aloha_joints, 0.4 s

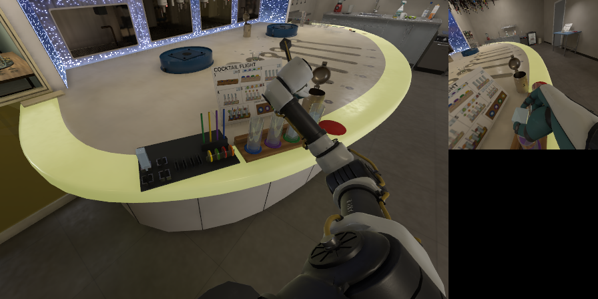R joints 25 59 97 12 -89 113, 489 -644 278, 69 -17 -71, -24 -97 1, 17, tips 16 24 125, 15 68 125, 6 45 63, -11 43 56, -22 42 51. Torso joints 405. Base. Head -35 41. Camera 64 -55 595, 60 -43 -67, -58 -81 0
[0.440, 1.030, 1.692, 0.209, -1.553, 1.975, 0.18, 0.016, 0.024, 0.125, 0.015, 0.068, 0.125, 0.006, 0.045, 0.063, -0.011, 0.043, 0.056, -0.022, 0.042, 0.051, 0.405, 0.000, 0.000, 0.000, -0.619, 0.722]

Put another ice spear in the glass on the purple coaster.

[0.281, 1.031, 1.685, 0.185, -1.440, 2.091, 0.02, 0.017, 0.033, 0.123, 0.016, 0.059, 0.123, 0.006, 0.045, 0.063, -0.011, 0.044, 0.056, -0.022, 0.042, 0.050, 0.405, 0.000, 0.000, 0.000, -0.617, 0.722]
